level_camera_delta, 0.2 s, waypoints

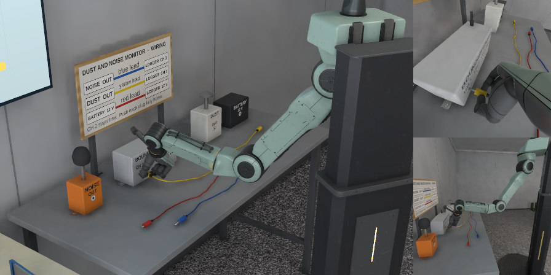R -214 1083 1970, -47 88 6, 58 26 78, 3, tips 23 40 128, 24 70 131, 8 54 75, -14 52 67. Base. Camera 1120, 0 42 91, 100 0 0

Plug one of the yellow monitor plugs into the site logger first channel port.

R492500506500500500497t502508497i501491496m500500500r500500499 B500500499
